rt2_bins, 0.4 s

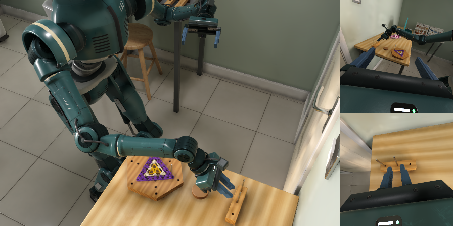R 712 -165 884, 66 21 -72, 30 -95 0, 21. L 355 212 1067, 41 -90 -13, -91 -41 -1, 110. Base. Camera 889 -725 1834, -40 55 -73, 81 58 0

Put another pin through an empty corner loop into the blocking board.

0 152 134 120 128 128 128 205 128 128 128 128 128 128 0 128 128 128
